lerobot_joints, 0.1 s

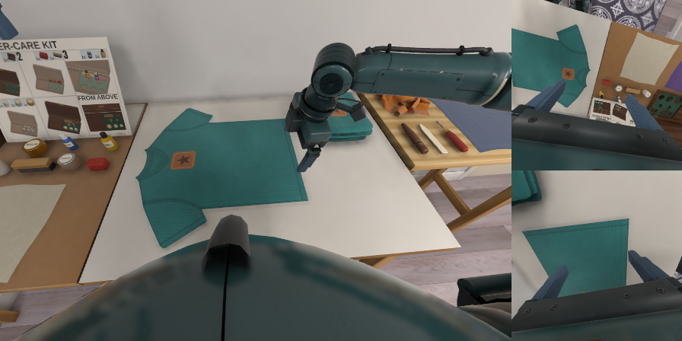R joints 92 44 -96 112 82 -76 -26, 458 -139 930, 19 10 -98, -98 -8 -19, 110. L joints -26 136 40 83 130 -98 22, 443 340 1200, 0 0 -100, 0 100 0, 110. Torso joints 375. Base. Head -6 52. Camera 104 -7 1297, 62 -6 -78, -10 -100 0
{"right_j1.pos": 92.1, "right_j2.pos": 43.8, "right_j3.pos": -95.8, "right_j4.pos": 111.5, "right_j5.pos": 81.9, "right_j6.pos": -76.0, "right_j7.pos": -26.0, "right_grip.pos": 100, "left_j1.pos": -25.6, "left_j2.pos": 135.5, "left_j3.pos": 39.7, "left_j4.pos": 83.3, "left_j5.pos": 129.6, "left_j6.pos": -98.4, "left_j7.pos": 22.1, "left_grip.pos": 100, "t1.pos": 375.5, "forward.pos": 0.0, "left.pos": 0.0, "turn_left.pos": 0.0, "pan.pos": -5.6, "tilt.pos": 51.6}

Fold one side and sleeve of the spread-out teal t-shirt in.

{"right_j1.pos": 90.7, "right_j2.pos": 44.5, "right_j3.pos": -95.6, "right_j4.pos": 111.7, "right_j5.pos": 86.0, "right_j6.pos": -81.6, "right_j7.pos": -24.1, "right_grip.pos": 100, "left_j1.pos": -25.6, "left_j2.pos": 135.4, "left_j3.pos": 39.7, "left_j4.pos": 83.5, "left_j5.pos": 129.5, "left_j6.pos": -98.2, "left_j7.pos": 22.1, "left_grip.pos": 100, "t1.pos": 376.3, "forward.pos": -0.2, "left.pos": 0.1, "turn_left.pos": 0.0, "pan.pos": -5.6, "tilt.pos": 51.6}
